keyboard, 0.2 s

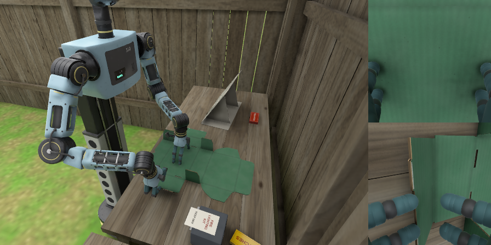R -119 745 620, 13 93 34, 34 -36 87, 20, tips 19 -18 108, 19 18 109, -19 18 109, -19 -18 108. L -20 793 870, 0 100 0, 36 0 93, 112, tips 19 67 131, 19 -66 131, -19 -67 131, -19 67 131. Base. Camera 808, 0 56 83, 100 1 0

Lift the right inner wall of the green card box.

R> d9 r6 w23 x1
